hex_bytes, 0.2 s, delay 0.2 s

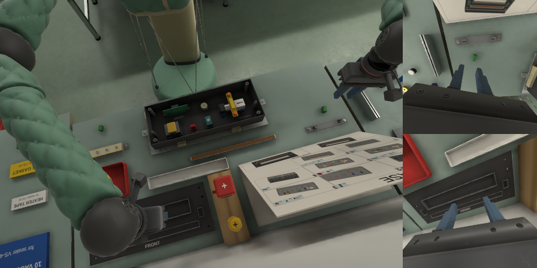R -178 551 -31, 0 100 0, 99 0 13, 60. L 391 562 321, 0 100 0, -100 0 7, 28. Camera 665, -8 94 34, 100 8 0

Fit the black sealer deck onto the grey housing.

7FD7CF808801803B5F741800800800800800800BF8
